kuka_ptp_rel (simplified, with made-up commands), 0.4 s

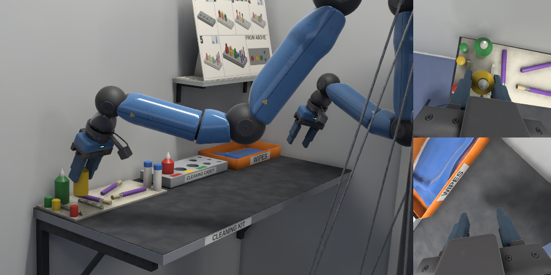R joints 13 -13 126 5 -89 23, 428 -273 97, 42 0 -91, -52 -82 -24, 50. L joints 37 25 78 15 -81 -34, 587 522 96, 46 2 -89, 3 -100 0, 36. Torso joints 687. Base. Camera -567 1476 517, 61 -77 -21, -78 -63 5

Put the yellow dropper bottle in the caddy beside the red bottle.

R: PTP_REL {A1 -0.06, A2 -0.01, A3 0.02, A4 -0.04, A5 -0.01, A6 0.05}
L: PTP_REL {A1 -5.66, A2 -3.96, A3 13.18, A4 -2.41, A5 -7.67, A6 7.46}
L: GRIP(26.5)
